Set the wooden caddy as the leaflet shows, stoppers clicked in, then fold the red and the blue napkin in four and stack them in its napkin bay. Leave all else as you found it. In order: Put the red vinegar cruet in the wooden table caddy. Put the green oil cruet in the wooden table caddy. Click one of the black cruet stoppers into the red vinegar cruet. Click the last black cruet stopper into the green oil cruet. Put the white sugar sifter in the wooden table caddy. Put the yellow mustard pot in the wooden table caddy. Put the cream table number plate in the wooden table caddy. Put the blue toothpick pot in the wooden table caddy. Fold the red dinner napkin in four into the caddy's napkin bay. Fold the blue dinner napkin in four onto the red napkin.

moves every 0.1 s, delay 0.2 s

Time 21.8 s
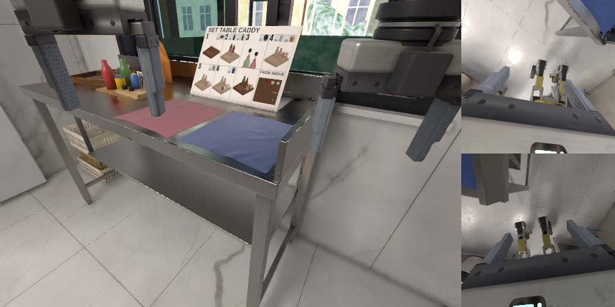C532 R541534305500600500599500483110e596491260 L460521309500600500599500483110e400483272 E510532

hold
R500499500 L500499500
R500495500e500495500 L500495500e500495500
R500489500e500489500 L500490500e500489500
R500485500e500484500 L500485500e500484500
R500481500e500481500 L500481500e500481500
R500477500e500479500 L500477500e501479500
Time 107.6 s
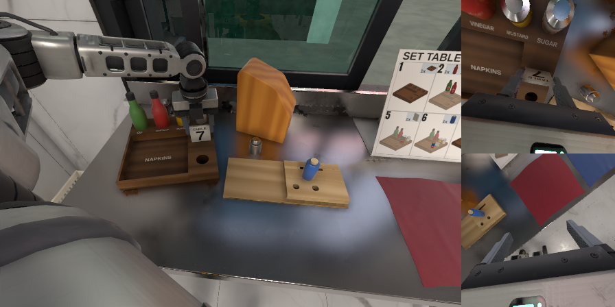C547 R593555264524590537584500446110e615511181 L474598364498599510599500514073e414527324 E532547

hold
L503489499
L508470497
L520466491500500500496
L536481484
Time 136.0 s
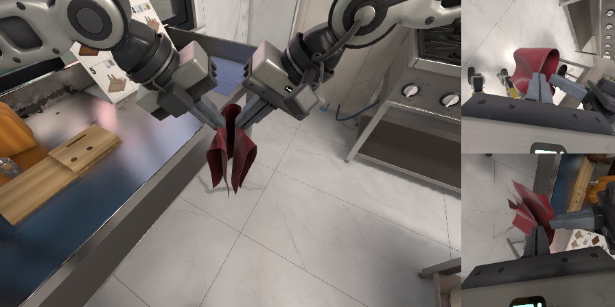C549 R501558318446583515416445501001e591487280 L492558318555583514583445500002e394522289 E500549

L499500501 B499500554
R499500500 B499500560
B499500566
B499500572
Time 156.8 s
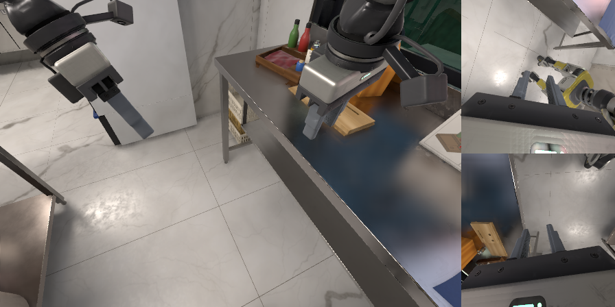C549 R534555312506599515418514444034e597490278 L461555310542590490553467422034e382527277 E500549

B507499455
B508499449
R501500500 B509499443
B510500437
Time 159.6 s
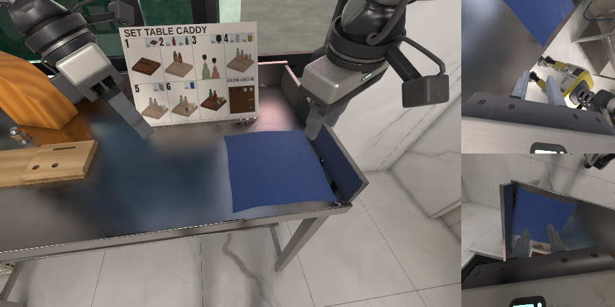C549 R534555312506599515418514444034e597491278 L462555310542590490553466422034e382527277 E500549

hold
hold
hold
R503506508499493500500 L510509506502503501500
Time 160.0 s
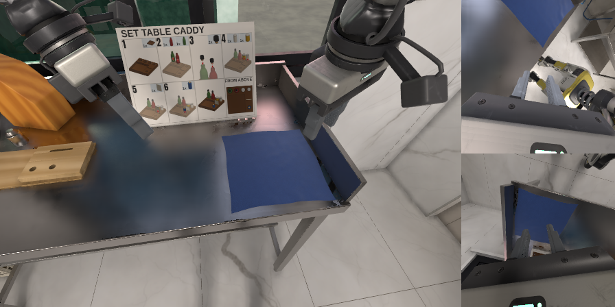C549 R534555312506599515418514444034e597491278 L461555310542590490553467422034e382527277 E500549

R505512515498485501500 L520518512504506502500
R507515519498482501500 L525521515504507503500
R507515519498482501500 L525521515504507503500
R506514518498482501500 L524521514504507503500
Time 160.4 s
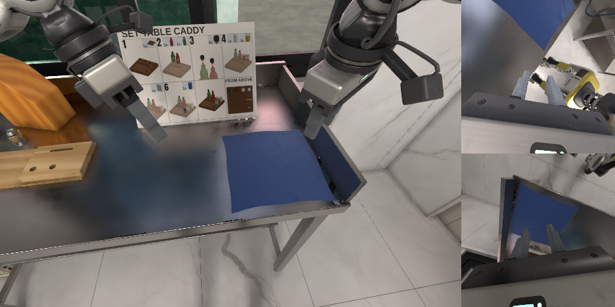C549 R536559317503599514429512431034e598495279 L468561314539592491548471417034e387529283 E500549

R506514518498482501500 L523520515505507503500
R506514517498482501500 L524520515505507502500
R505514517498482501500 L524521515505507502500
R505514516498482501500 L524521515505507503500
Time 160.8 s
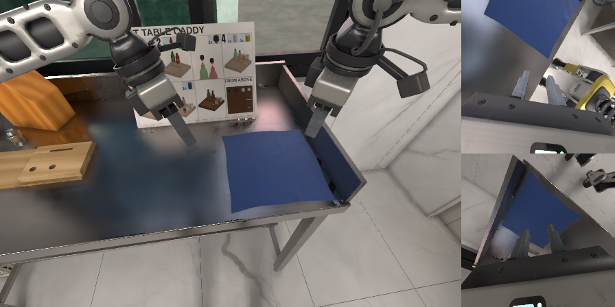C549 R538566325498599510450508414034e600501282 L479570321534594493540479411034e398532291 E500549

R505514515498482501500 L524520514504507503500
R505514513498483501500e498508505 L524520514504507502500e525503513
R504514512498483501500e497507505 L523520515505507502500
R504515511498482501500 L523520515505507503500
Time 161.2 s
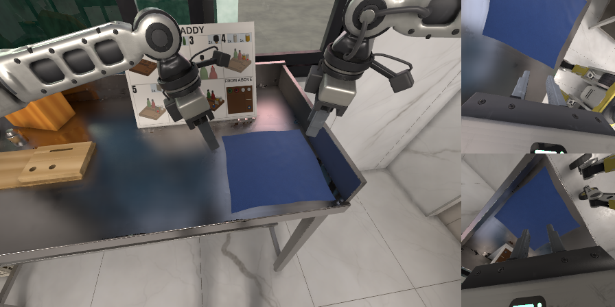C549 R541572332495600506474504403034e599506284 L489579327529595495531486406034e409534298 E500549

R504515510498482501500 L524520515505507503500
R504514509498482501500 L524520515505507502500
R503515509499483500500 L523520514505507502500
R504523511499489500500 L519519512505507503500
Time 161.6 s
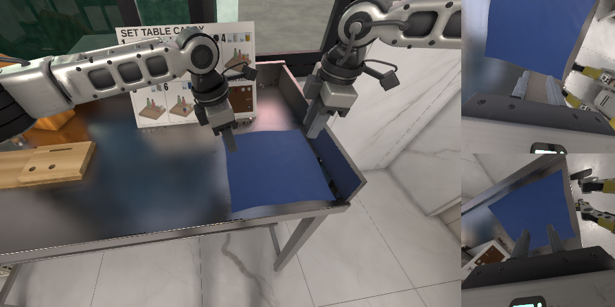C549 R542578336492600501501501400034e598510287 L500587334525597499521493402034e421536302 E500549

R505532514500495500500 L515519510505507503500
R505538513 L513521508
R504539510 L511524506
R503540507e492517508 L507526504
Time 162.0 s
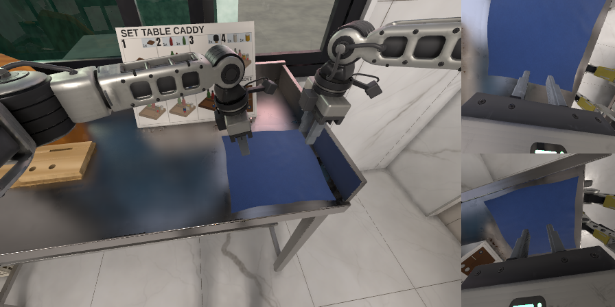C549 R544591341492600499512500401034e595517290 L507596338522598502512500401034e431540304 E500549

R502539504 L504525503
R500524502 L501516501
R500508500 L501505500
hold
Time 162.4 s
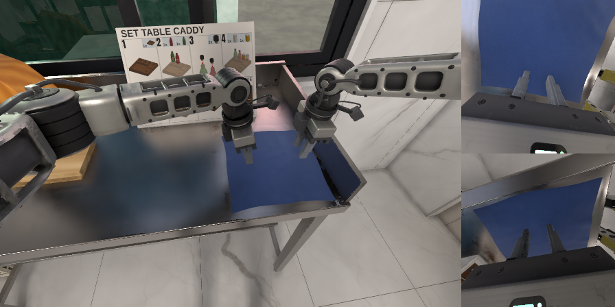C549 R545606343492600499512500401034e593524293 L509606339522598503512500401034e435545303 E500549

L500500500
R500501500 L500502500
R500509500500501500500 L500509500500501500500
R500517500 L500516499500502500500
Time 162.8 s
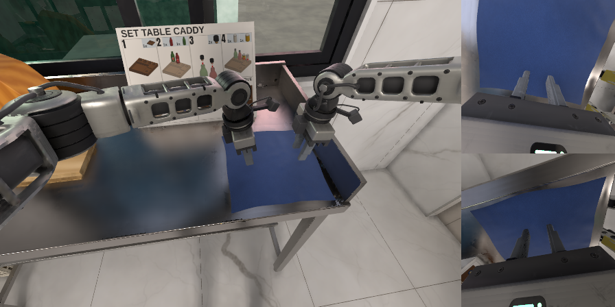C549 R545606343492600500512500401034e593524293 L509606339522598503512500401034e435545303 E500549

R500520500500501500500 L500518500500502500500
R500517501500501500500 L500516500
R500512500 L500512500
R500507500500500500492 L500508500500500500493e502500500
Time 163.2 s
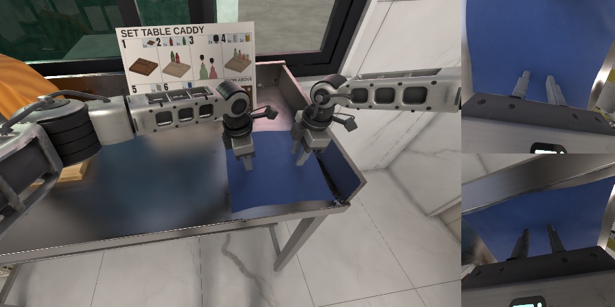C549 R545614343492600499510500401034e591528294 L509613339522598502510500400034e436549302 E500549

R500504500
R501503500500500500490 L499504500500499500490
R501503500500499500490 L499504500500499500490
R501503500500499500490 L499504500500499501493
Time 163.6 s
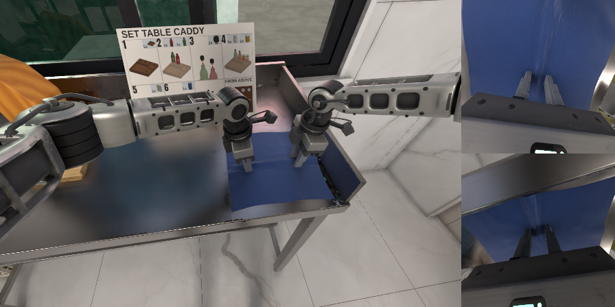C549 R545615344492600500510500401023e591529294 L510615339522597503510500401018e436549302 E500549

hold
R500503500499499500494 L499504501500499500496
hold
R500503500500499500503 L499504500499499500504
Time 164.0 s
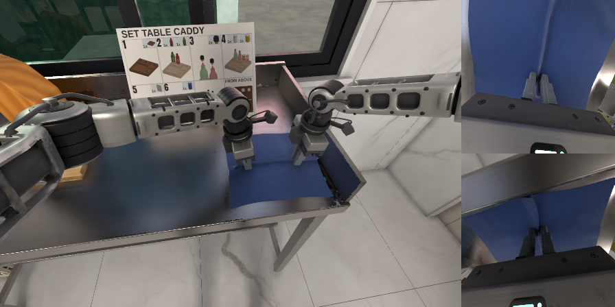C549 R545615344492600499511500401004e591529294 L509615339522597503511501401004e436549302 E500549

hold
R501503500500500501495 L500504500500500501495
L500504500500500501500
hold
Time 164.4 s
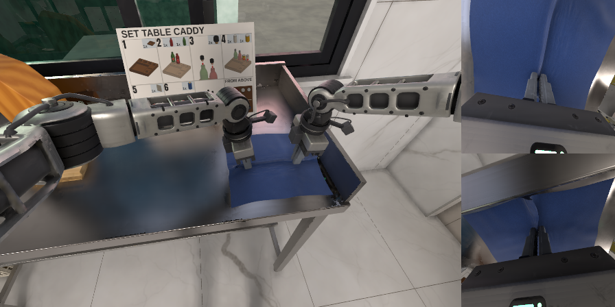C549 R545615344492600500512501401002e591529294 L510615340522598503512500401002e436549302 E500549

hold
R501500499 L499500500
R501494499 L499494500
R500491500 L500491500
R500493500
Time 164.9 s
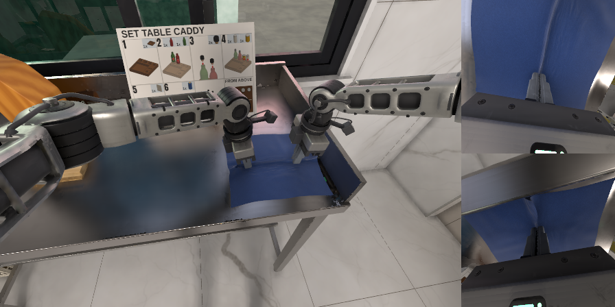C549 R545615343492600499512500401001e592529294 L509614339521598503512500401002e436548302 E500549

R500498500
hold
hold
hold
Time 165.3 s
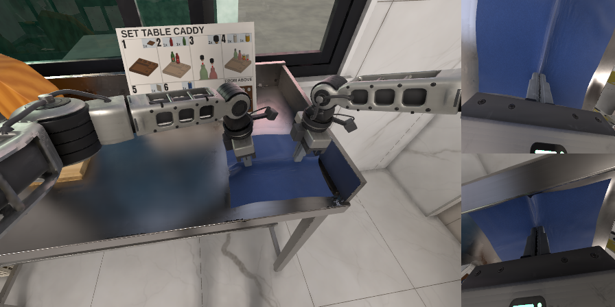C549 R545613343492600499512500401001e592528293 L509612339521598503512500401002e436547302 E500549

R500481500 L500481500
R500462500500500501500 L500463500500500501500
R500453500500500502500 L499455500500500502500
R500456500499500502500e506479494 L500456499499500502500
R499456500498502502500e503478495 L499455500499498502500
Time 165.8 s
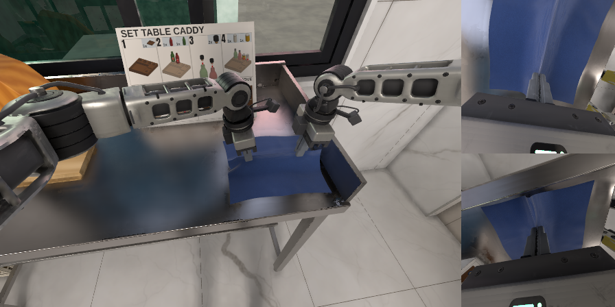C549 R545602343491600500512501401001e595522291 L509602339521598503512500401002e435542304 E500549

R498456499498506502500 L499456499498495502500
R496463497497511502500 L497463498496490501500e500479502
R494472496495515502500 L496472497495486500500e497482501
R492479496495517502500 L494479497495485500500e495488500
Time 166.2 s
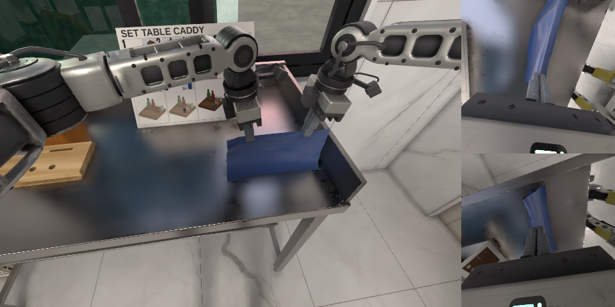C549 R544583343487599498506499400001e596513289 L509583339518598502518499402002e435532305 E500549

R491481496495517502500 L494482497495484499500
R491482496495517503500 L494483497496484498500
R492485496495518503500 L494485497496484498500
R491486496496518503500 L494485497495485497500
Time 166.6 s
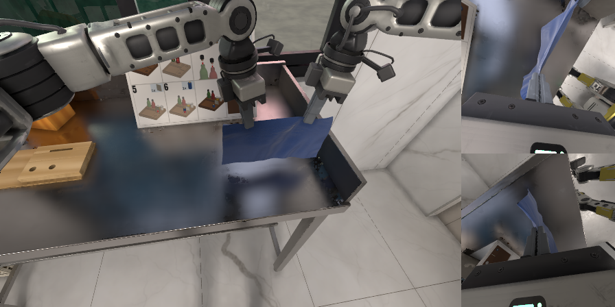C549 R541573341483598494481491402002e596510289 L506574338519598499540491409002e432528305 E500549

R490487494496517503500 L494486496495485496500
R489487494496517503500 L493487496496485496500
R487487494496518504500 L493488495497485496500
R485488493496518504500 L493489495497485496500
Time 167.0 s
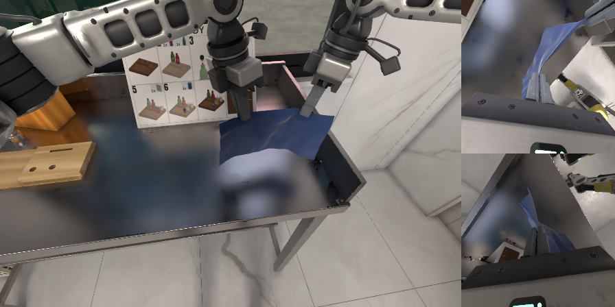C549 R537567339477597493457484411002e596508288 L504567336524597497559483421002e427527304 E500549

R485489492496517504500 L492489495497485495500
R484490492496517505500 L492490495497486495500
R483492492497517506500 L493492494497486495500
R483494493497517505500e503494495 L493493494497486494500
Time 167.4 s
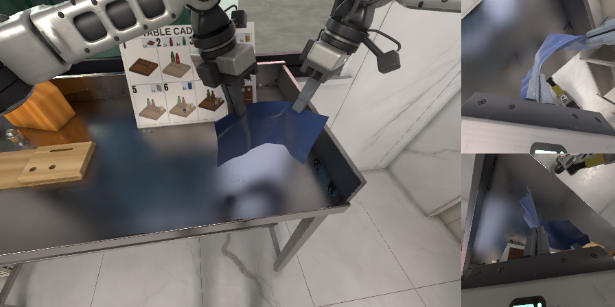C549 R531562336470595495436476427001e597506286 L500562334531595500574476437002e420527302 E500549

R483494493497517505500e502493495 L492494494498486494500e480500493
R482495492497517506500e503495495 L492496494498486494500e480500492
R482497492498517507500 L493497494498486493500
R481498492498517507500 L493497494498487493500
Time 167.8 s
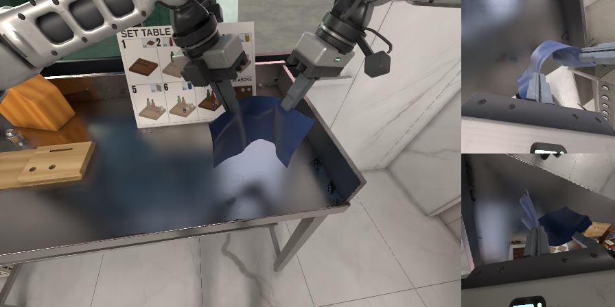C549 R523559333461592500422467446001e598503284 L497559331539592504583467455002e411527299 E500549

R481498492498517507500 L492498494499487493500
R480498492498517508500 L493499494499487493500
R480498492499517508500 L494499493499486493500
R480499493500517507500 L496499494500486493500
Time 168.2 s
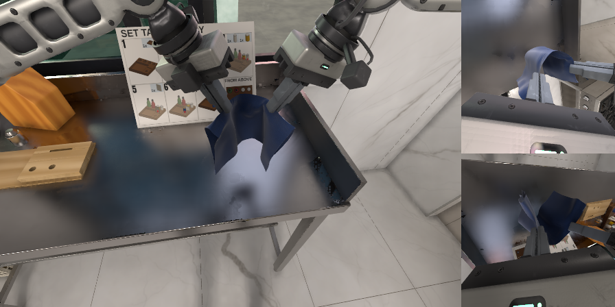C549 R516558330454588507416458466001e599502283 L494558329546588510586458471002e405528296 E500549

R480500493500517506500 L497499494501486493500
R479500494500517505500 L499500494501486494500
R479500494500516505500e484477500 L501501495500486495500
R487500496500510503500e488482500 L501500497500491497500
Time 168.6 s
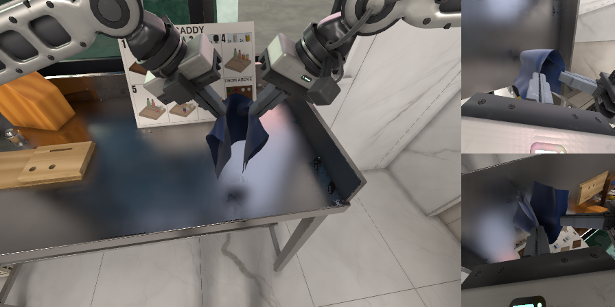C549 R506558326448583521415448490001e597497282 L492558326552582522585448491002e397531291 E500549

R496500499500504501500e496493500 L500500499
hold
hold
hold
